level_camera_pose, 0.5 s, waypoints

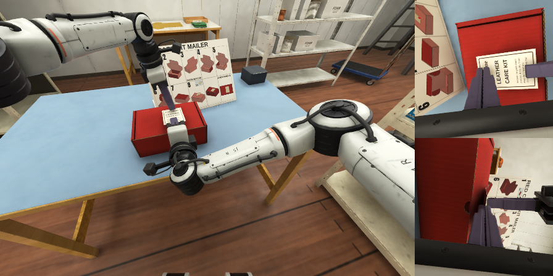R -117 341 412, -29 17 94, -5 -98 17, 0. L -140 334 500, 15 98 11, 29 6 -95, 1. Base. Head 0 46. Camera 453, 0 72 70, 100 0 0
R471585353471517594495402517000 L465583375515598511529506405001 B500500500 E500500

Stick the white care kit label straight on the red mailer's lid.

L465586375515598511529506405005
